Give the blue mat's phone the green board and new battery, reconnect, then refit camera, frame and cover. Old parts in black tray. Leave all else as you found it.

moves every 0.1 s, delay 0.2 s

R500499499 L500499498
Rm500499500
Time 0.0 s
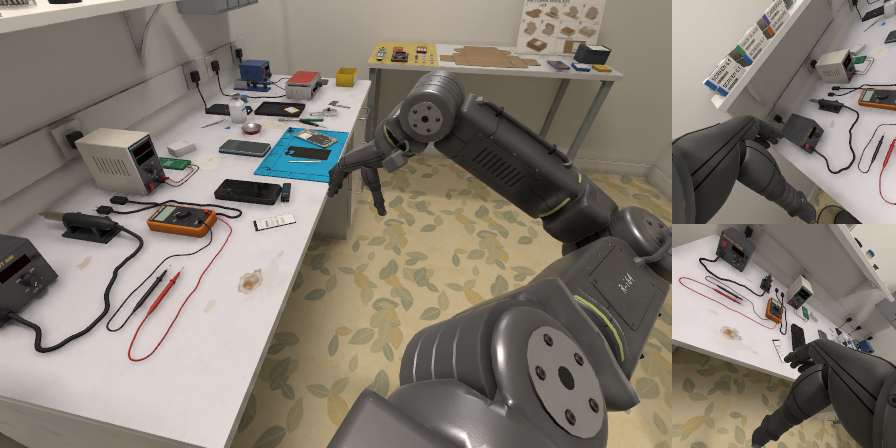C540 R512579364500600500418500557081t513490603i518589604m503590605r489590602l476588586e590569321 L404532312500600500582500443081t513510603i518411604m503410605r489410602l476412586e433496223 E445540

Ri498500500m500484499r500491501l500498501
Ri496500500m500463488r500464495l502480506
Ri496500500m501452468r502446473l505455497
Ri497500500m502463463r502455456l506448474
Rm502483472l504466460
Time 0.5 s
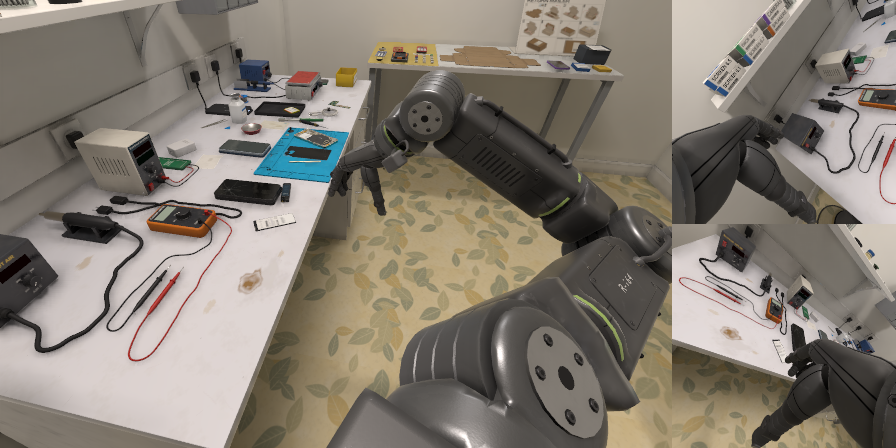C540 R512579364500600500418500557074t513490603i515589604m503563600r489567602l477577590e590569321 L404532312500600500582500443081t513510603i518411604m503410605r489410602l476412586e433496223 E445540

Rr501496480l502488467
Rm500499494l500499486
Rm500500496r500500496l500500496
Rr500501496l500500498 Lt506497501i500497499m500499500
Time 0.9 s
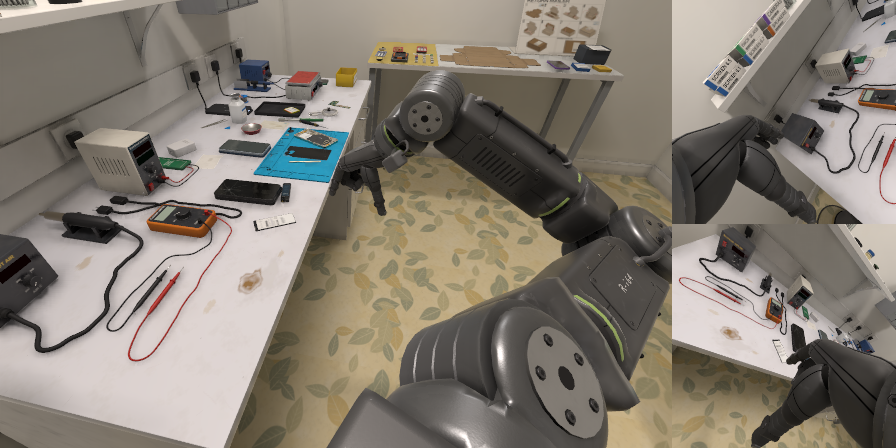C540 R512579364500600500418500557061t513489603i513589604m505537566r492533560l482532553e590569321 L404532312500600500582500443081t513510603i518411604m503410605r489410602l476412586e433496223 E445540

Rr500500498 Lt531478501i501492497m500492499r500497499
Rr500500499 Lt549452489i503479488m500478494r499490496l498496498
Lt544430472i504473481m500472489r497477487l495492494
Lt511424460i504477481m500474486r496474483l492487488
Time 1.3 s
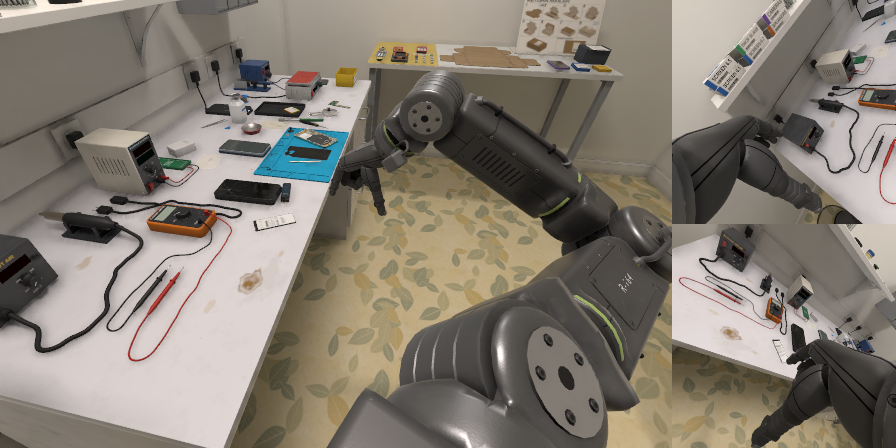C540 R512579364500600500418500557061t513489603i513589604m505537563r492533556l482532550e590569321 L404532312500600500582500443081t531501605i518407603m503406605r489408602l476412586e433496223 E445540

Lt489445468i502486486m500481486r497483488l492488488
Li501497497m500492493r498492493l495493493
Lt490490494i499501501m500499499r499496497
Lt495504504i494521516m500522514r500507506l499501501
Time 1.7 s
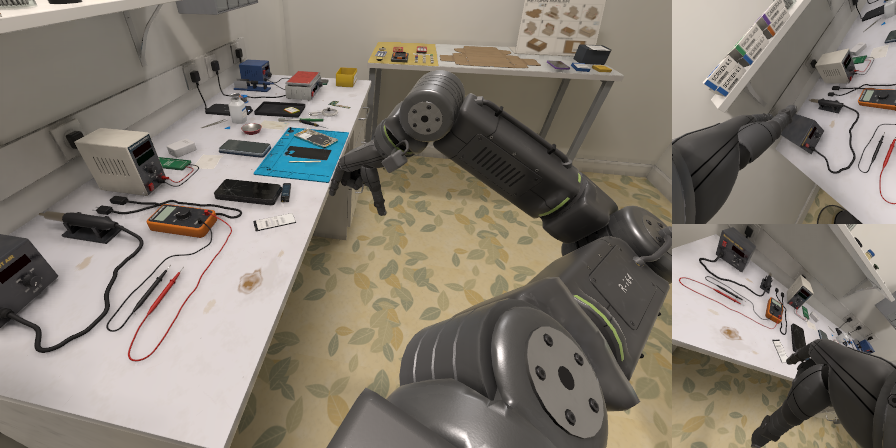C540 R512579364500600500418500557061t513489603i513589604m505537563r492533556l482532550e590569321 L404532312500600500582500443030t556421567i522382585m503375589r486383586l469401577e433496223 E445540

Lt493517510i492549523m500565511r502541517l501519510
Lt485530509i494568518m501582486r505577500l509553505
Lt475537501i497555507m502564462r506574467l513564481
Lt477531495i500532498m502529464r505545454l510546466
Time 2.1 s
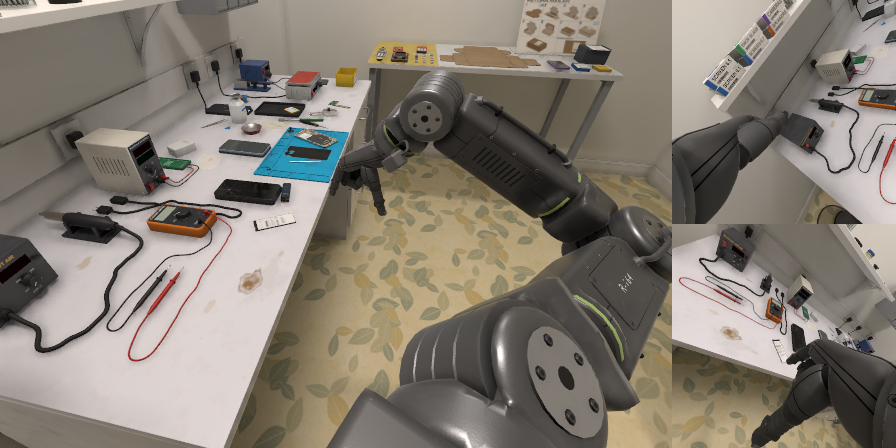C540 R512579364500600500418500557061t513489603i513589604m505537563r492533556l482532550e590569321 L404532312500600500582500443000t546425572i515412604m503417605r486405599l469411584e433496223 E445540

Lt483521495i500511498m501507482l506517469
Li500504499m500502494l503502487
Lt496503498i500503499m500501496l501500495
Lt499501499l501500497 B500497501
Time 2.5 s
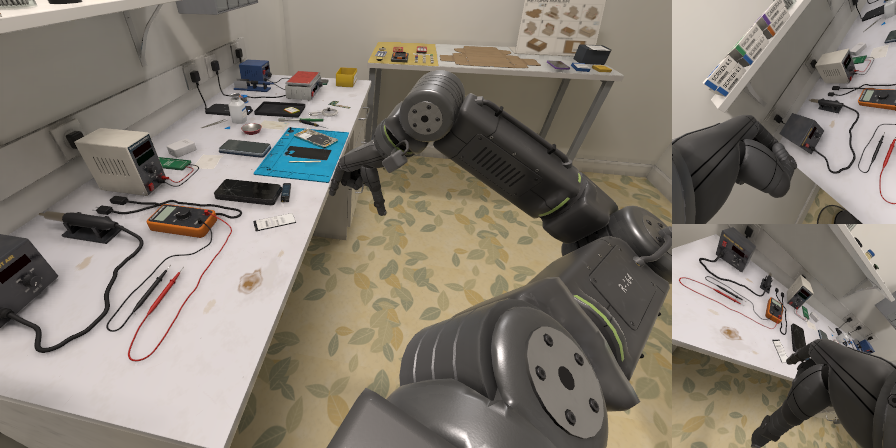C540 R512579364500600500418500557061t513489603i513589604m505537563r492533556l482532550e590569321 L404532312500600500582500443000t521461570i514456606m505463566r492466557l481468554e433496223 E445540

Lt498501498 B499490504
Li500501500 B497480509
L503500501 B495470513
B495461517
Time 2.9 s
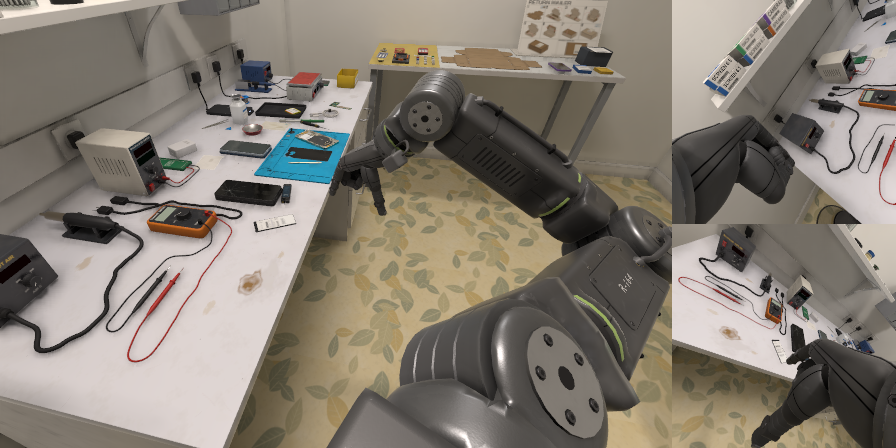C539 R512579365500600500418500557061t513489603i513589604m505537563r492533556l482532550e591569321 L404532313500600500582500443000t518463568i514459605m505464563r492466555l482468551e433496224 E445540

B494454520
B493448523
B493443524
B493441525
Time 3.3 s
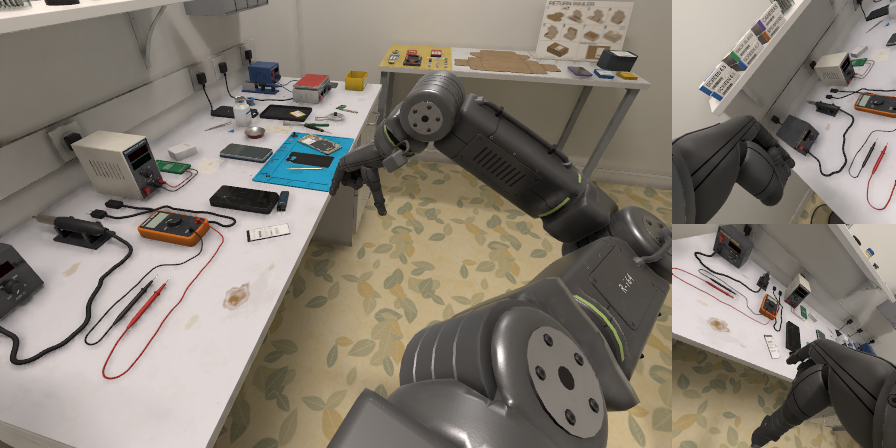C540 R512579365500600500418500557061t513489603i513589604m505537563r492533556l482532550e589569318 L405533313500600500582500443000t517463567i514460604m505464562r492466555l482468550e431496222 E445540

B493440526
B493441526
B493443525
B493448522
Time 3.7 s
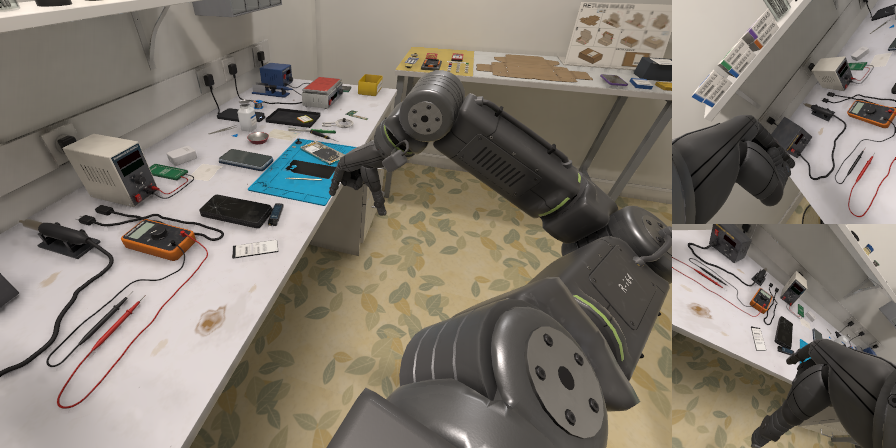C540 R512579364500600500418500557061t513489603i513589604m505537563r492533556l482532550e589569318 L404533313500600500582500443000t517463567i514460604m505464562r492466555l482468550e431496222 E445540

B494454520
B495462516
B496471513
B497480509
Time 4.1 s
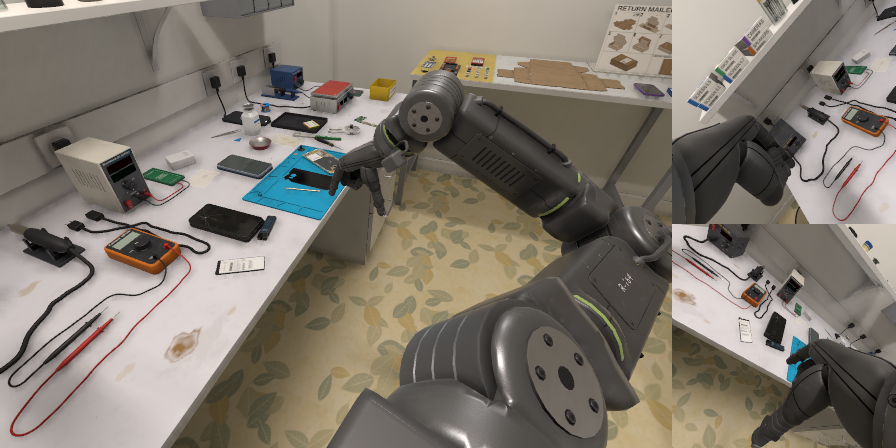C540 R511579364500600500418500557061t513489603i513589604m505537563r492533556l482532550e589568318 L404532312500600500582500443000t517463567i515460604m505464562r492466555l482468550e431496222 E445540

B499490505
B500496501
B500496501
B500491502
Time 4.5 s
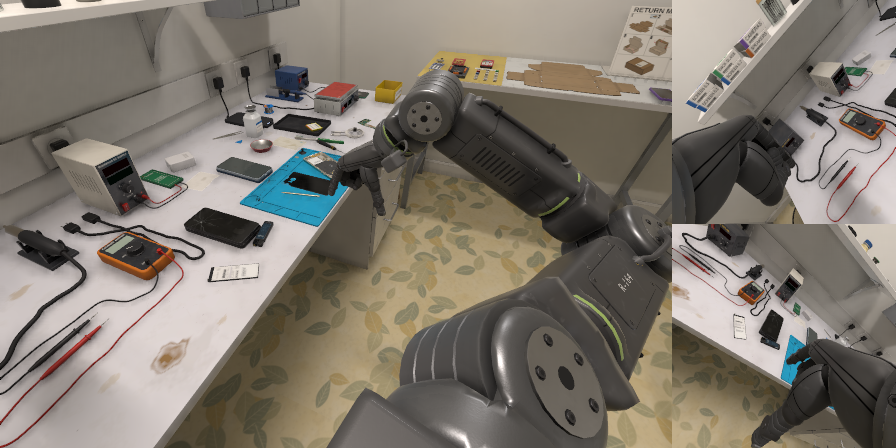C540 R511579364500600500418500557061t513489603i513589604m505537563r492533556l482532550e589568320 L404532312500600500582500443000t517463567i515460604m505464562r492466555l482468550e432496222 E445540

B501486504
R503501501 B501481505
B501477506
B501473507
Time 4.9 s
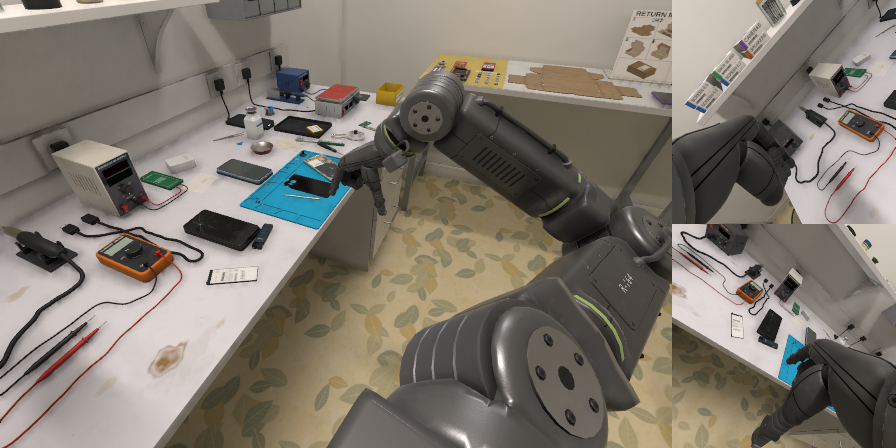C539 R512579365500600500418500557061t513489603i513589604m505537563r492533556l482532550e590569320 L405532313500600500582500443000t517463567i514460604m505464562r492466555l482468550e433496223 E445540

B501469508
B501465509
B502461510
B502457511
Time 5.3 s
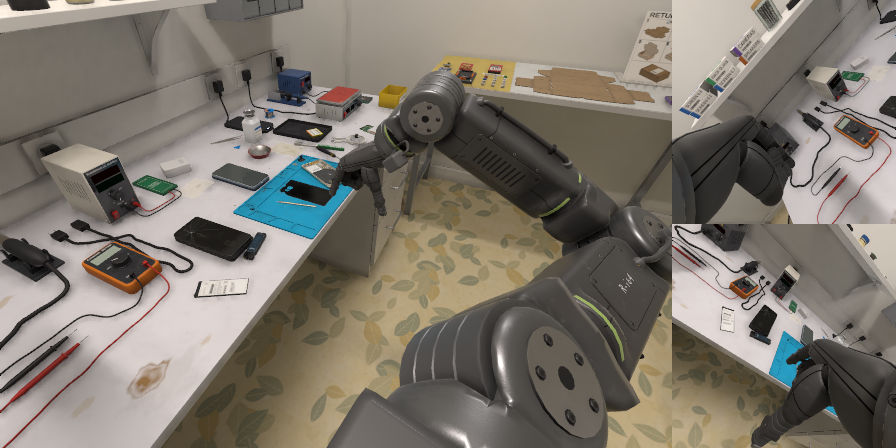C539 R512579364500600500418500557061t513489603i513589604m505537563r492533556l482532550e590569319 L405533313500600500582500443000t517463567i514460604m505464562r492466555l482468550e432496223 E445540

B502454512
B502451513
B503448513
B503445514
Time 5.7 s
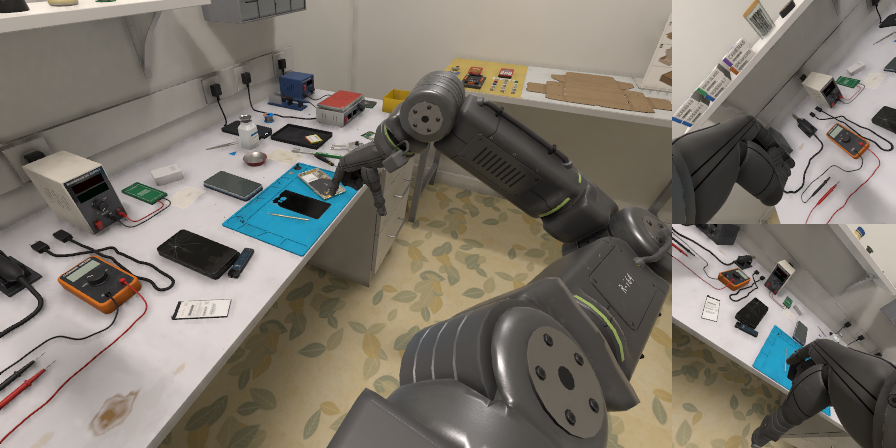C540 R512579364500600500418500557061t513489603i513589604m505537563r492533556l482532550e589569318 L405533313500600500582500443000t517463567i514460604m505464562r492466555l482468550e432496222 E445540

B503442515
B503440516
B503438516
B503437516
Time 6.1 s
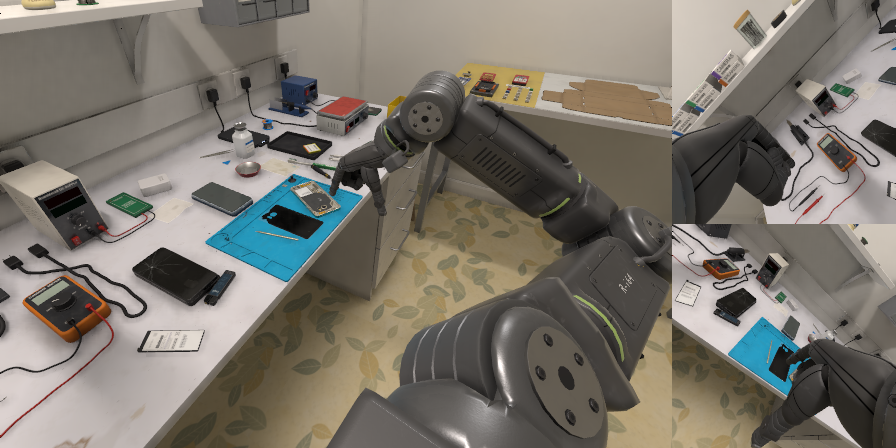C540 R512579364500600500418500557061t513489603i513589604m505537563r492533556l482532550e589569318 L404533313500600500582500443000t517463567i515460604m505464562r492466555l482468550e431496221 E445540

B503436517
B504434517
B504433517
B504433517
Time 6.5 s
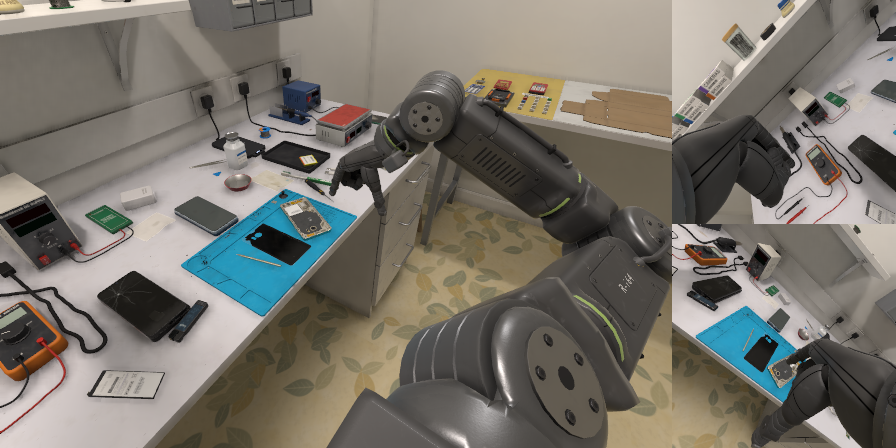C540 R512579364500600500418500557061t513489603i513589604m505537563r492533556l482532550e589569317 L404533313500600500582500443000t517463567i514460604m505464562r492466555l482468550e431496221 E445540

B503433518
B503433518
B503434517
B504434517
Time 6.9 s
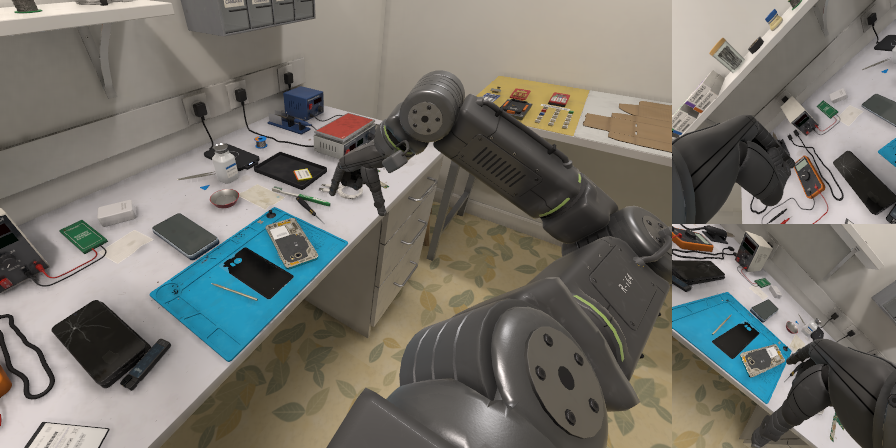C540 R512579364500600500418500557061t513489603i513589604m505537563r492533556l482532550e589569317 L404533312500600500582500443000t517463567i514460604m505464562r492466555l482468550e431496221 E445540

B503435517
B503437517
B503439516
B503440515
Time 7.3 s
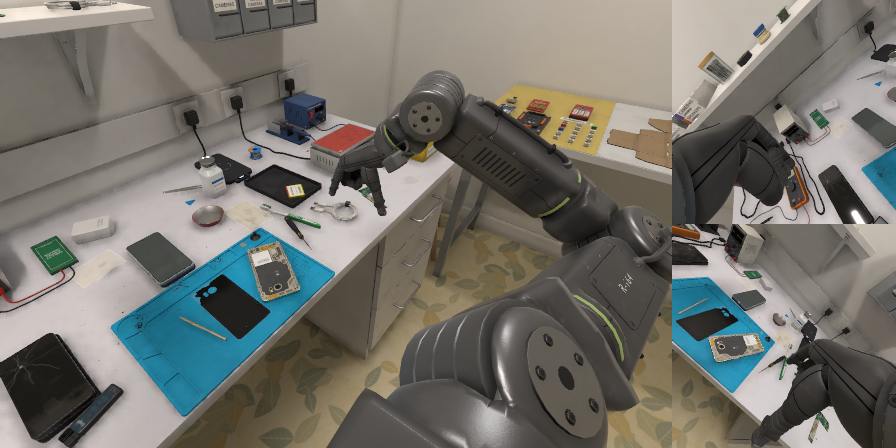C540 R512579364500600500418500557061t513489603i513589604m505537563r492533556l482532550e589569317 L404533312500600500582500443000t517463567i514460604m505464562r492466555l482468550e431496221 E445540

B503442515
B503445514
B503448513
B502451513
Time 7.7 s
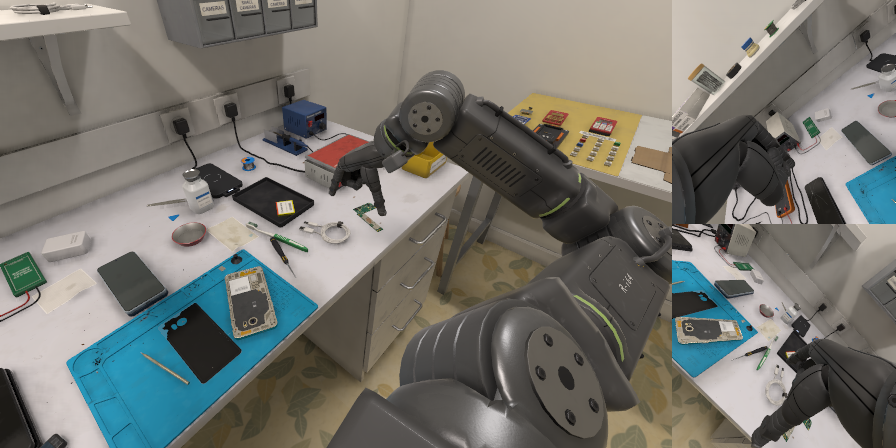C540 R512579364500600500418500557061t513489603i513589604m505537563r492533556l482532550e589569318 L404532312500600500582500443000t517463567i515460604m505464562r492466555l482468550e431496221 E445540

B502454512
B502458511
B502461510
B502465509
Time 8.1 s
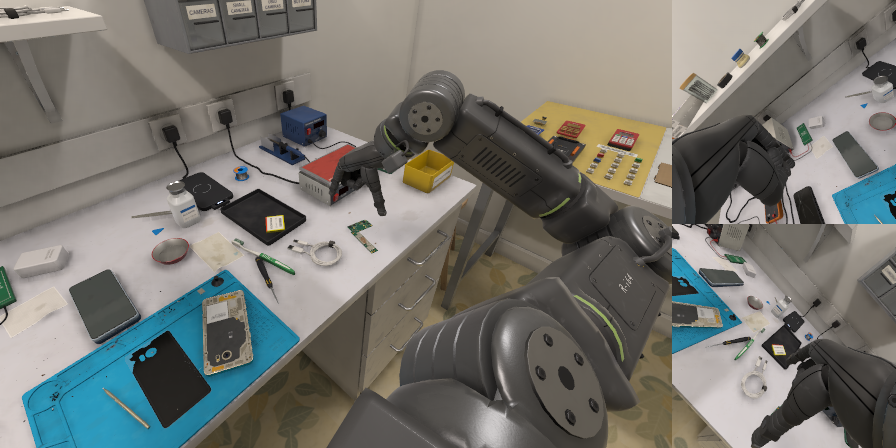C540 R512579364500600500418500557061t513489603i513589604m505537563r492533556l482532550e589569318 L404533312500600500582500443000t517463567i514460604m505464562r492466555l482468550e431496221 E445540

B501469508
L500499498 B501473507
B501477506
B501482505
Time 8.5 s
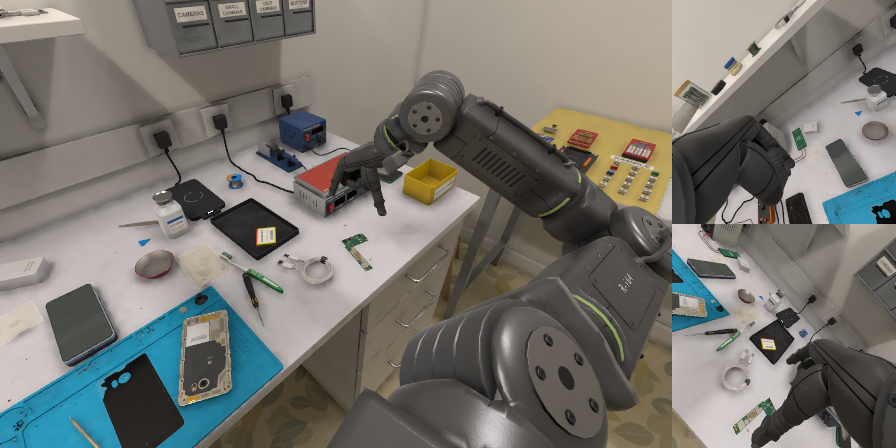C540 R512579364500600500418500557061t513489603i513589604m505537563r492533556l482532550e590568319 L404533312500600500582500443000t517463567i514460604m505464562r492466555l482468550e432496222 E445540

B500487504
B500491502
B500495501
hold
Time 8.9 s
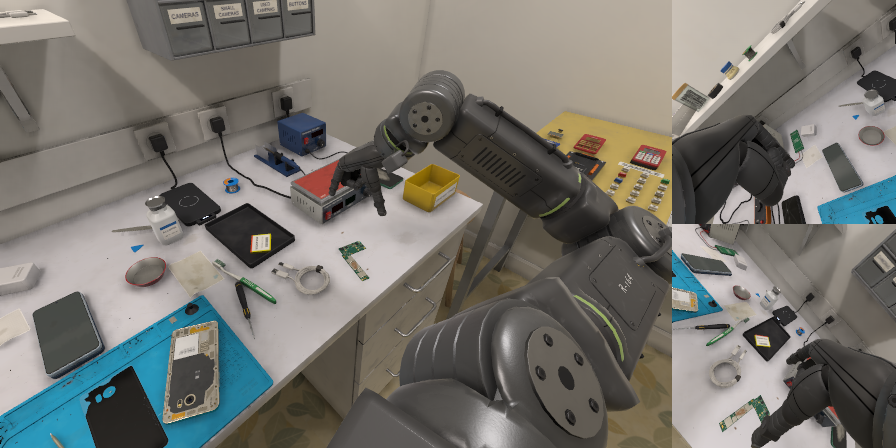C540 R512579364500600500418500557061t513489603i513589604m505537563r492533556l482532550e590568320 L404533312500600500582500443000t517463567i514460604m505464562r492466555l482468550e432496222 E445540

hold
hold
E510503
E535512
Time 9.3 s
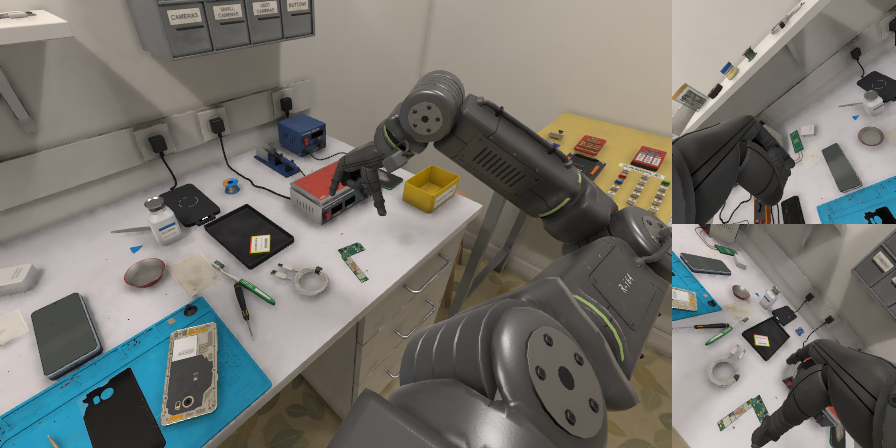C540 R512579364500600500418500557061t513489603i513589604m505537563r492533556l482532550e590569321 L404532312500600500582500443000t517463567i514460604m505464562r492466555l482468550e433496223 E445540

E569523
E600533
E615538
E611537
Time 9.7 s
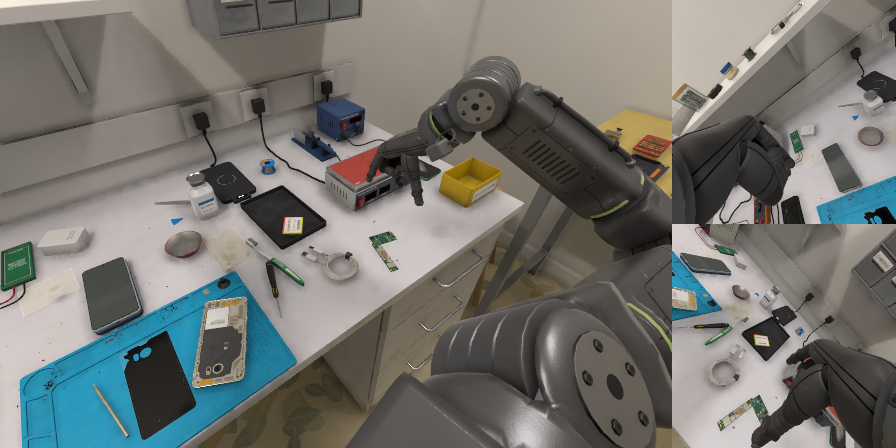C543 R534578362500600500429500570061t513489603i513589604m505537563r492533556l482532550e604567306 L419531328500600500571500430000t517463567i514460604m505464562r492466555l482468550e433495236 E455543

E588529
E554518
hold
hold
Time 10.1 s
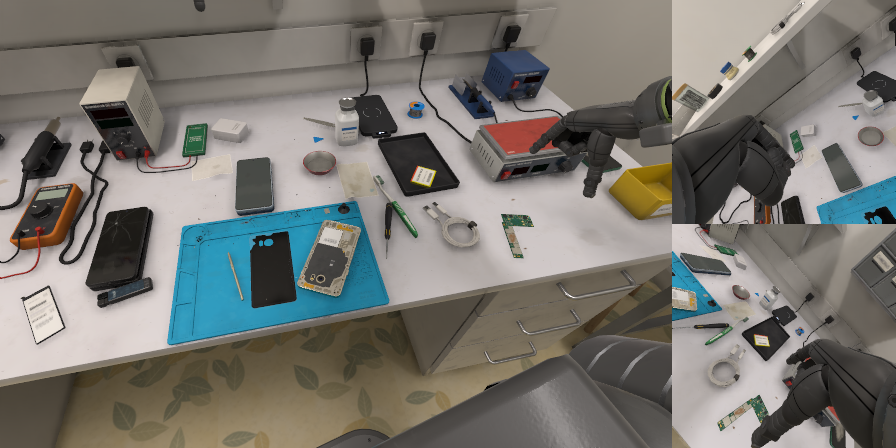C551 R587575338500600500465500594061t513489603i513589604m505537563r492533556l482532550e627565258 L469529357500600500535500406000t517463567i514460604m505464562r492466555l482468550e442492267 E480551

hold
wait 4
R499500499
R497502499500501502500
R495504499499502504500e499506501
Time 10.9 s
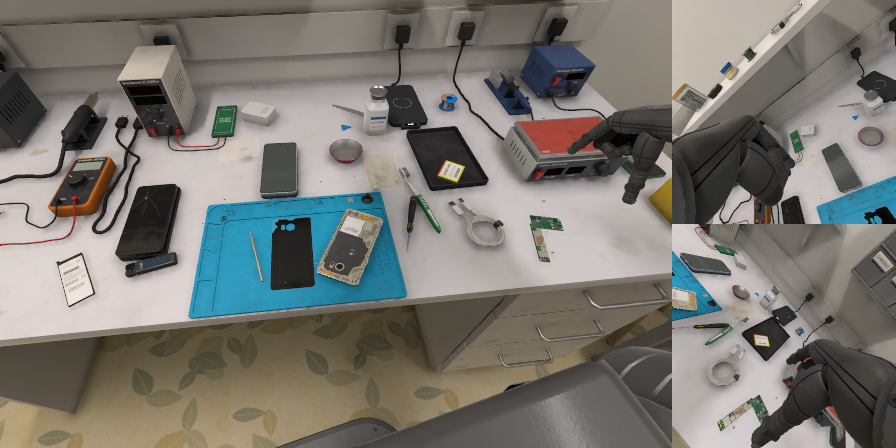C552 R593575334500600500471500596061t513489603i513589604m505537563r492533556l482532550e628564251 L476528359500600500529500404000t517463567i514460604m505464562r492466555l482468550e444492271 E483552

R493507499498503506500e498511502
R490510499498503509500e496515504
R486513500497504511500e496518503
R481515501497504513500e494521506
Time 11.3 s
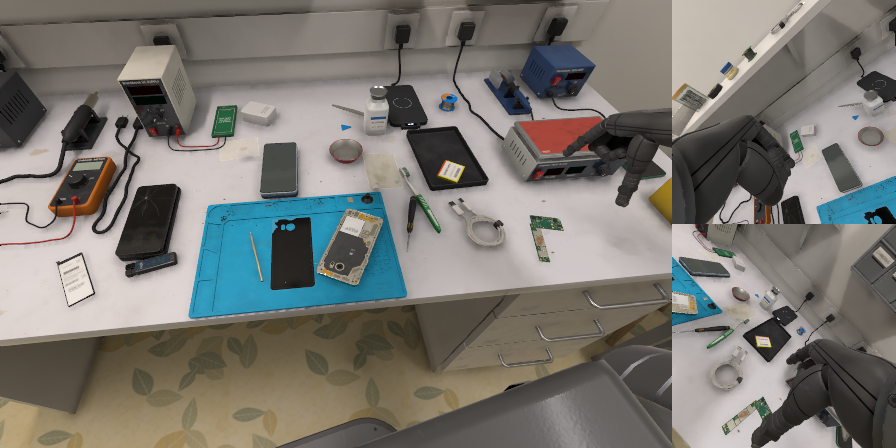C552 R591576334495600499473500596061t513489603i513589604m505537563r492533556l482532550e627566251 L476528359500600500529500404000t517463567i514460604m505464562r492466555l482468550e444492271 E483552

R476517502496505515500e493525507
R469518502495504518500e491528509
R463519503494504520500e488531513
R455518504493503521500e486534517
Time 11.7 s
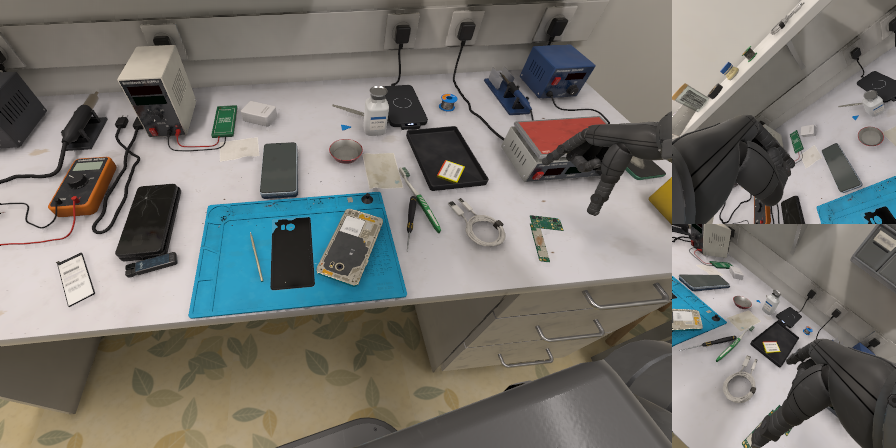C552 R585582334481598496477500597061t513489603i513589604m505537563r492533556l482532550e626572253 L476528359500600500529500404000t517463567i514460604m505464562r492466555l482468550e444492271 E483552

R447516505492502523500e482536523
R438512506491500524500e480536528
R429508505491498524500e475536534
R421502503490495524500e472534540
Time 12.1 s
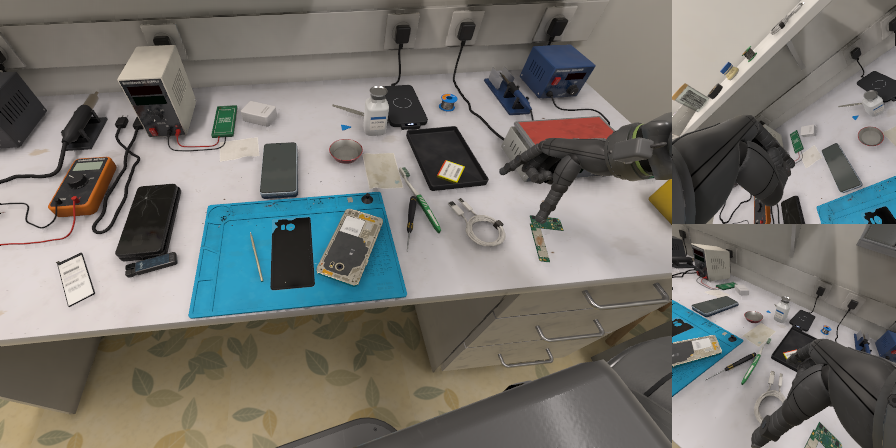C552 R570587336459590489480503598061t513489603i513589604m505537563r492533556l482532550e622582257 L476528359500600500529500404000t517463567i514460604m505464562r492466555l482468550e444492271 E483552

R413496500489493523500e468531545
R406489495489490522500e465526551
R401482488489487519500e461520556
R399476480489485516500e458513560
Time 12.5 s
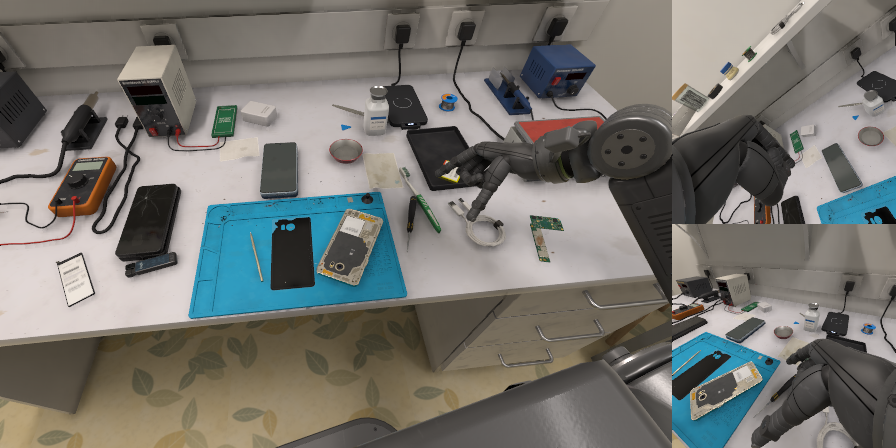C552 R545588336438575476474509596061t513489603i513589604m505537563r492533556l482532550e614593269 L476528359500600500529500404000t517463567i515460604m505464562r492466555l482468550e444492271 E483552

R399471471489482513500e455504564
R402470462490481508500e453494565
R407471452491480504500e452484565
R414475444493480498500e452473564
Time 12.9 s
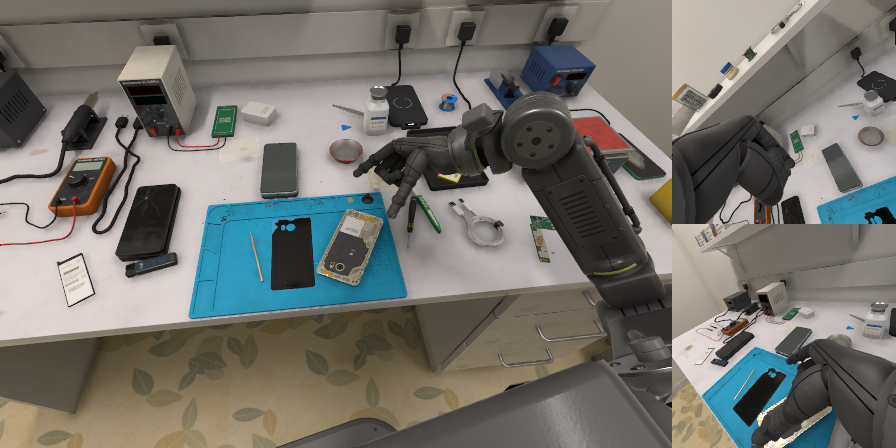C552 R513581330432560456456515589061t513489603i513589604m505537563r492533556l482532550e601598287 L476528359500600500529500404000t517463567i514460604m505464562r492466555l482468550e444491271 E483552

R424481438495481493500e453463561
R435490436498482488500e454453557
R448500436500485484500e456444551
R460511440503488479500e458437545
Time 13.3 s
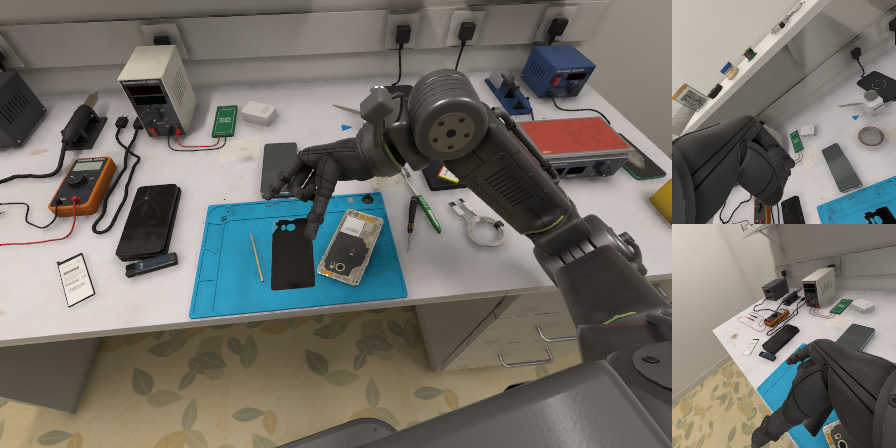C552 R486573312445557438439523576061t513489603i513589604m505537563r492533556l482532550e586591308 L476528359500600500529500404000t517463567i514460604m505464562r492466555l482468550e444491271 E483552

R473521448505492476500e461431537
R485529459507496474500e466425529
R497536472509501472500e470423521
R506539485511507472500e473419513
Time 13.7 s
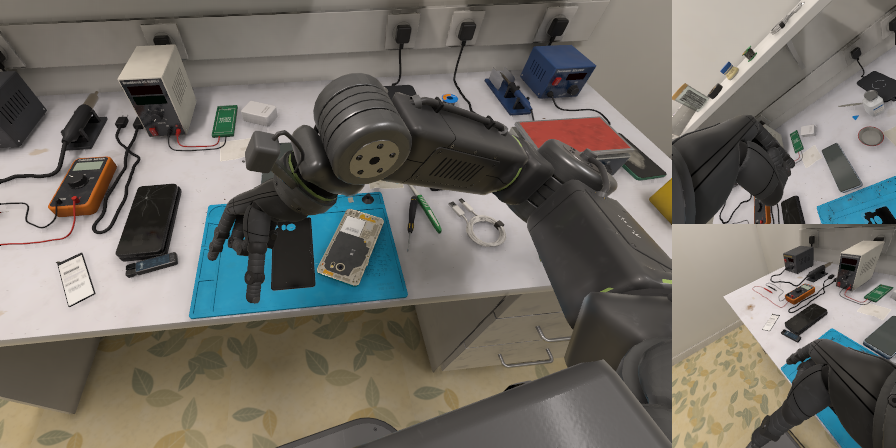C552 R475577293468568434435535568061t513489603i513589604m505537563r492533556l482532550e572573323 L477528359500600500529500404000t517463567i514460604m505464562r492466555l482468550e444491271 E483552

R514539499513514473500e474421505
R519536512514519474500e475423498
R524531524516524477500e479425492
R528526534517527480500e481429486
